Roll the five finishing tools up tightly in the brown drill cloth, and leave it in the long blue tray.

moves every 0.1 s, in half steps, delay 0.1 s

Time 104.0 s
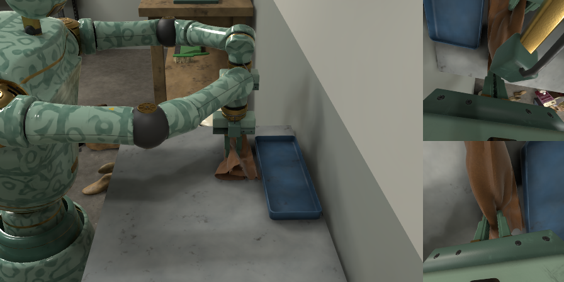C533 R516667493500600500600500499017e468611439 L520654528500600501400500501004e467607577

R502482502
R502474502
R500472502
R500472500
R500474500
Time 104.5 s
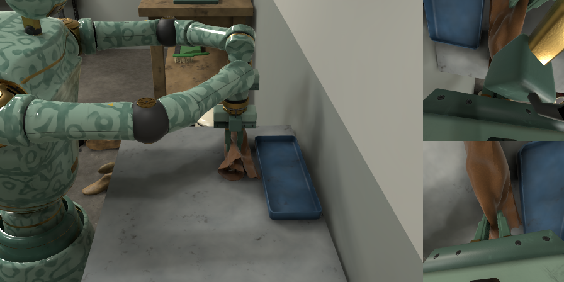C533 R516662494500600500600500500017e468608440 L520654528500600501400500501004e467607577

R500480500
hold
hold
hold
hold
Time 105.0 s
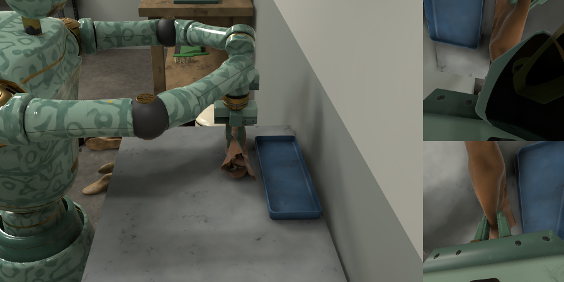C533 R516659494500600500600500500017e468606440 L520654528500600501400500501004e467607577

hold
hold
hold
hold
hold
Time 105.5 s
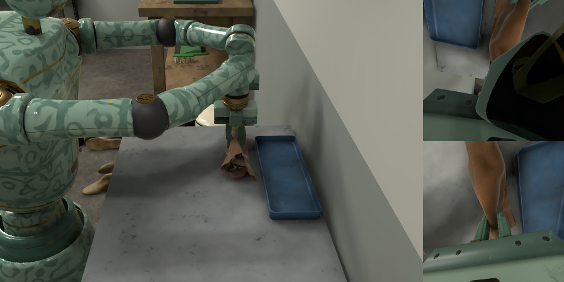C533 R516659494500600500600500500017e468606440 L520654528500600501400500501004e467607577

hold
R507490466500498488500 L501490466500498488500
R514484434499498478500 L504484432499498474500
R515480416501498474500 L503482416501496468500
R516482422501496474490 L506482422499496468500e507494468
R526486437499496476500 L518486437499498470500e505492470
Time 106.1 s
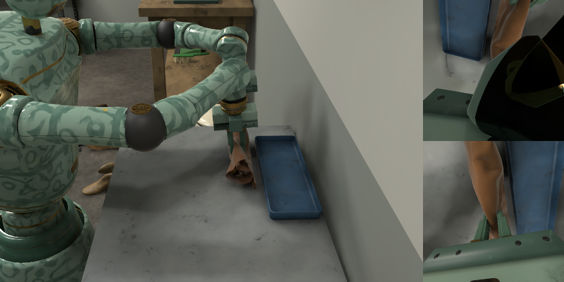C533 R519657482513599500599487501017e467606426 L521651516515599501401515499004e468607573

R537492453499498478500 L529490453499498472500e505492472
R547496473499500480500 L543496473499498476500e503492480
R554500488501500482500 L554498490499500478500e500492486
R560502498500500484500 L560502500499500478500e500496488
R560506502500500484500 L560508502499500478500
